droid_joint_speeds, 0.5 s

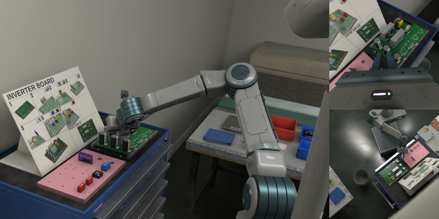R joints 46 56 72 106 68 -62 97, 701 -52 98, 66 -31 -69, -42 -91 0, 16. Torso joints 601. Camera -254 813 723, 60 -71 -38, -73 -67 9

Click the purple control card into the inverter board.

[0.05, 0.07, 0.09, 0.05, -0.09, 0.43, -0.47, 0.86, 0.000]
